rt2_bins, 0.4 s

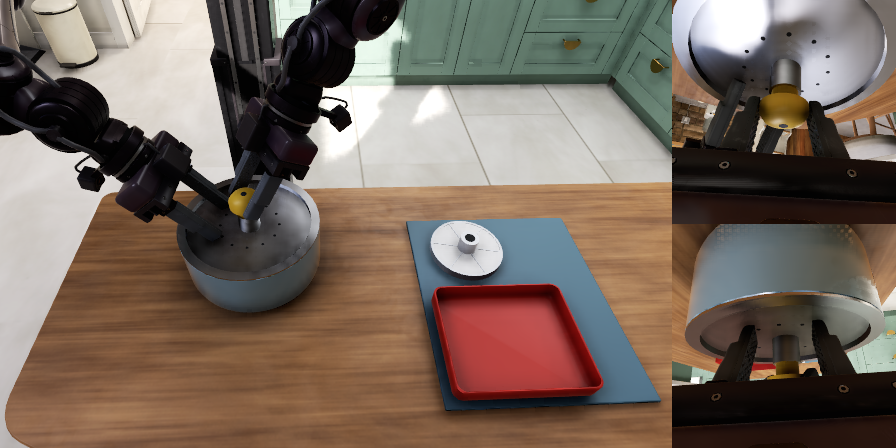R 474 19 95, 5 65 -76, -100 8 0, 50. L 477 67 131, 27 -48 -83, 88 47 1, 42. Base. Camera 886 164 530, -67 4 -74, 4 100 2

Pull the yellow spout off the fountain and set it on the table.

0 128 128 128 128 128 128 138 128 128 145 128 128 128 180 128 128 128
